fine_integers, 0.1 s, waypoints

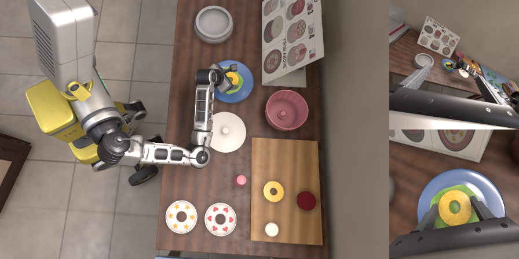R 568 -127 24, 61 3 -79, 4 -100 0, 76. L 306 292 435, 61 -70 -37, -60 -71 36, 110. Base. Camera 197 -490 1109, 12 22 -97, 87 -49 -1
56847,-12737,2437,-29552,-556,-10148,7587,30634,29237,43485,21106,-4979,11855,11000,0,0,0

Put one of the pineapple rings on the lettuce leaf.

56847,-12737,2587,-29549,-550,-10150,9387,30632,29232,43487,21105,-4980,11855,11000,39,9,11
